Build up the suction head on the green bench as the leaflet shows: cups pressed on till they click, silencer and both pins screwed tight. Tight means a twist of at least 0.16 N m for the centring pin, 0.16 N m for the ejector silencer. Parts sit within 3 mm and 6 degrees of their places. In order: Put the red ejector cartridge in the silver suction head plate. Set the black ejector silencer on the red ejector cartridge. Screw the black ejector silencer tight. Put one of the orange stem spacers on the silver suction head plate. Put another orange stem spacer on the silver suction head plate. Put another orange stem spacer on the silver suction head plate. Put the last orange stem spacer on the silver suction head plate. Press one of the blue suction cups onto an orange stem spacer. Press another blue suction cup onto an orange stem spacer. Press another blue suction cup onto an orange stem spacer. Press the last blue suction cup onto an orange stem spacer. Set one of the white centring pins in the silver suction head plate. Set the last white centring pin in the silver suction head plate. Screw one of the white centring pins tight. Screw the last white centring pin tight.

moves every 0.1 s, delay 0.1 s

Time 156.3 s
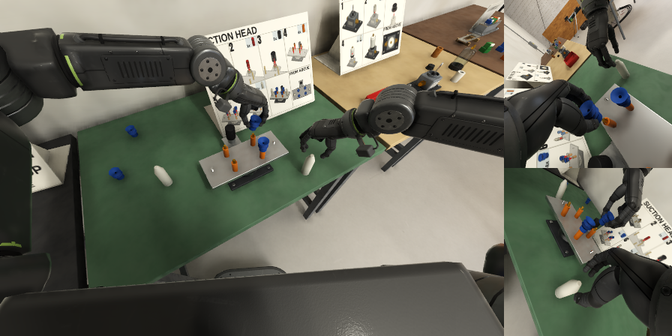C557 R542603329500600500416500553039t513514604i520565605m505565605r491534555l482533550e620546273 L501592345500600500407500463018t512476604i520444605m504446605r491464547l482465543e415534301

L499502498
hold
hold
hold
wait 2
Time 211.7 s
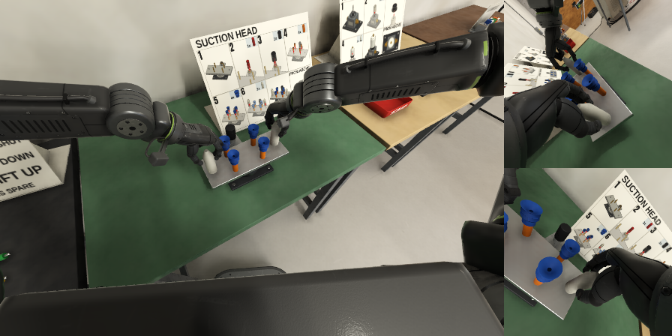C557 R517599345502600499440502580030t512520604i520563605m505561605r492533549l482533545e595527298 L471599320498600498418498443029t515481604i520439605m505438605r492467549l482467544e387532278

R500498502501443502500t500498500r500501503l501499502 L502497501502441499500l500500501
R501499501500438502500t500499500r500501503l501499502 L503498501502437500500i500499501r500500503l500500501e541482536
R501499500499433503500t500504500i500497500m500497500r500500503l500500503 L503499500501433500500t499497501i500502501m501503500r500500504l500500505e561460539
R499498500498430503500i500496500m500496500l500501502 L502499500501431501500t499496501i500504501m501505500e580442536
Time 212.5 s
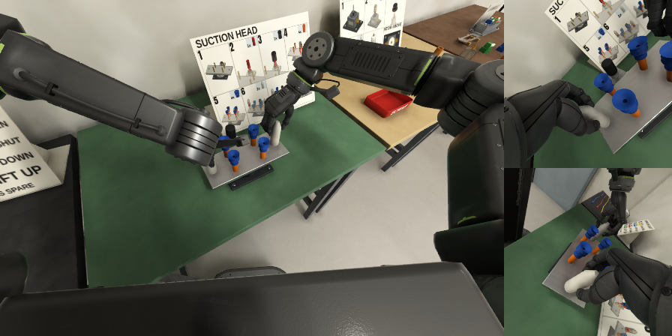C557 R517598346500600500414500449028t512520604i520562605m505560605r492534555l482533550e586547307 L472598320501600500548499412023t513479604i520443605m505442605r492467555l482467550e421512293

R500499497500542499500t501514496i499492498m500493498r500500497 L499498498500542501500t501486497i499505499m500507498e474491481
R500499497500561499500t501511497l501500498 L499498497499561501500t502486496i499506498l500500498e437519478
R500499498501567500500i499492499m500493498r500500498l501501498e533479475 L498499498500567500500t500486496m500508498r500500498l500500498e419544475
R499498498501566501500t502510498i499493499r500500498 L497499499501564500500i500507498r500500498e423552472
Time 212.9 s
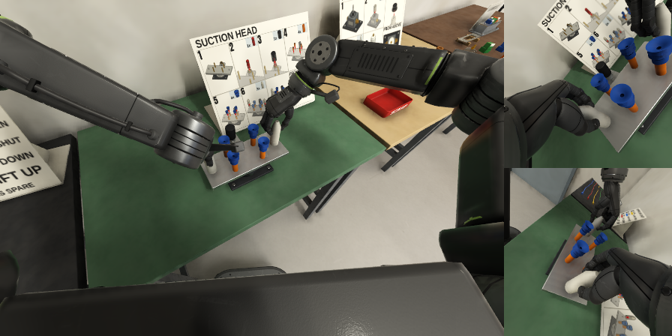C557 R517598346502600500402502481021t512526603i520559605m505558605r492534553l482533548e593543304 L472598320500600499515499401021t513476604i519444605m505442605r492467553l482467548e414510289

R499498497501561502500r500500498l500500498 L497499500501560500500r500500498l501500498e439547472
R499499497501556502500r500500498l500500498e502474491 L497499500501557500500m499509497r500500498e456534474
R499499497501553502500t501511497m500495499r500500498e499489498 L497499500500555499500
R499499498501553502500 L498499501500553499500t499488497r499499498l500500498e485513489
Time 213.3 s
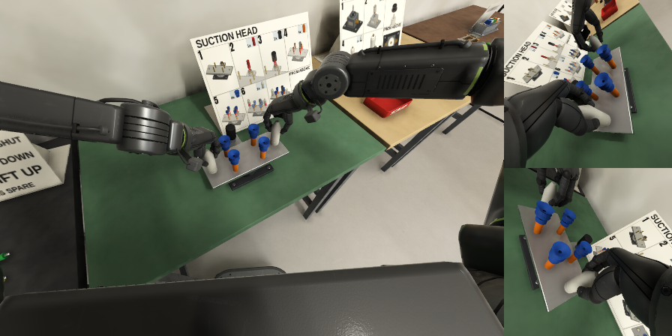C557 R518598345502600499415502552021t513525604i520559605m505557605r492534551l482533546e598532298 L472598320498600499445498416020t514476604i520444605m505442606r492467550l483467546e393525281

R498498499502554502500r500501498l500501498 L498499502500553498500e489527498
R498498499502556501500 L498499502500554498500
R497499500501559500500e464490521 L498499502500559498500t498489497m500507498r500499499l500499499
R497499500500564500500e445473522 L499499502500564498500t497490497i499506499
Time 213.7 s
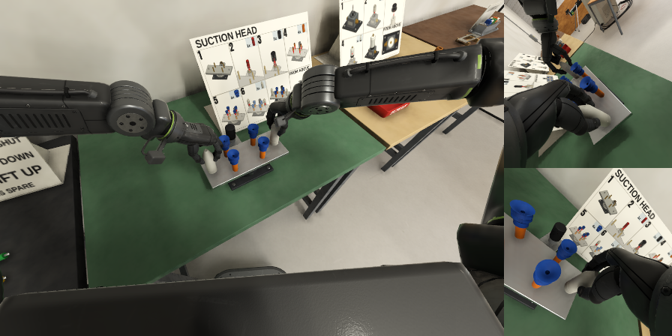C557 R517598345500600499462501592021t512525604i520559605m505557605r492534548l482534544e595532300 L471598320498600499407498464020t515476604i520444605m505443605r492466548l482467544e388532279

R497499500501558500500t501506498i499497499m500497499e439463517 L500499502499559497500t498495499i499504499m500503499
R498499500501544499500t501500500i500501500m500501500e447465509 L500498501499544497500t499500500i500501500m500501500r500501501l500501500
R499498500501526499500t501500500i500502500 L500499501499527498500t500501500i500499500m500499500
R500498500500513499500t502500500i500503500m500502500e482487501 Lt499502500m500499500
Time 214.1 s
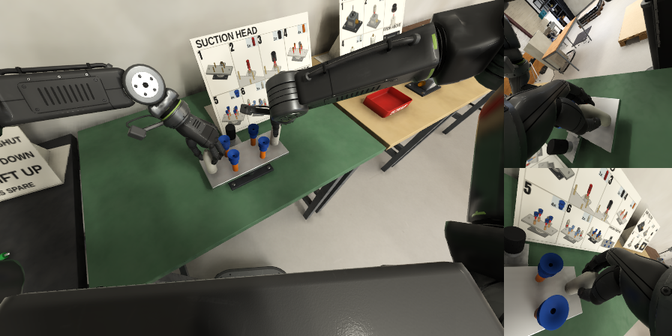C557 R517598345499600500527501596022t510523604i520558605m505557605r492534548l482535543e578522306 L471598321499600500404499529021t516476605i521442605m505442606r492466548l482466543e392541286

Rt502500500i500503500m500503500 Lt500502500i500499500m500498500
Rt502499500i500503500m500504500 Lt500503500i500499500m500498500
L500499498500501500500t499505500i499496499m500496499r500500502l500500501
Ri501500500 Lt498505500m500498499r500501502l500500503
